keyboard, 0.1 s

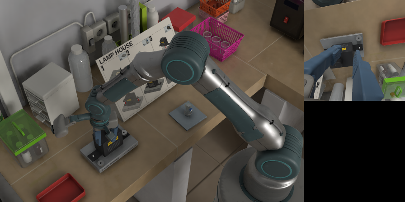R -192 1178 846, -9 99 8, -95 -6 -31, 35. Camera 1328, 0 75 66, 100 0 0

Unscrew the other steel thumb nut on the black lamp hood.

> d5 r4 w6 q10 l1
